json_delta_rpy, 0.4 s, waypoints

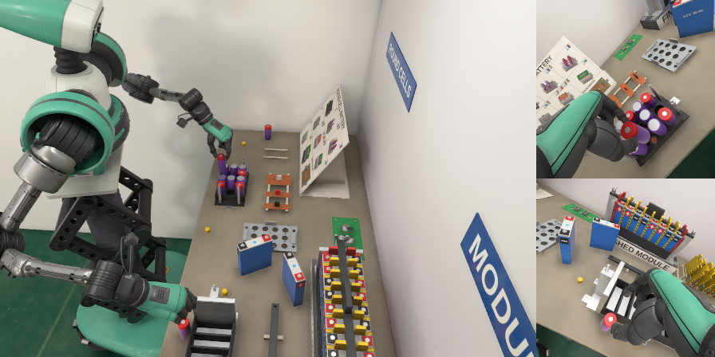R 223 -502 947, 7 25 -97, 97 -25 1, 32, tips 15 14 124, 15 79 126, 6 43 74, -10 41 66, -22 39 60. L 387 69 944, 0 0 -100, -86 51 0, 14, tips 15 -26 124, 15 -65 125, 6 -45 63, -10 -43 56, -22 -42 50. Base. Camera 322 -1040 1785, 16 74 -65, 98 -20 1

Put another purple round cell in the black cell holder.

{"right": {"position": {"x": 0.3, "y": 0.7, "z": -54.3}, "rotation": {"roll": 0.0, "pitch": 0.2, "yaw": -0.3}, "grip": 0.34, "thumb": {"thumb_x": -0.1, "thumb_y": 0.1, "thumb_z": 0.0}, "index": {"index_x": 0.0, "index_y": 0.4, "index_z": 0.0}, "middle": {"middle_x": 0.0, "middle_y": 0.0, "middle_z": 0.1}, "ring": {"ring_x": -0.1, "ring_y": 0.0, "ring_z": -1.5}, "little": {"little_x": 0.2, "little_y": 0.0, "little_z": 0.0}}, "left": {"position": {"x": 0.3, "y": 0.0, "z": 0.2}, "rotation": {"roll": 0.1, "pitch": -0.1, "yaw": -0.1}, "grip": 0.00, "thumb": {"thumb_x": 1.4, "thumb_y": -17.6, "thumb_z": -4.9}, "index": {"index_x": 2.4, "index_y": 16.1, "index_z": -5.0}, "middle": {"middle_x": 0.0, "middle_y": 0.4, "middle_z": 0.1}, "ring": {"ring_x": 0.5, "ring_y": 1.2, "ring_z": 1.1}, "little": {"little_x": 0.7, "little_y": 1.0, "little_z": 0.7}}, "base": {"forward": -0.5, "left": -0.6, "turn_left": 0.0}}
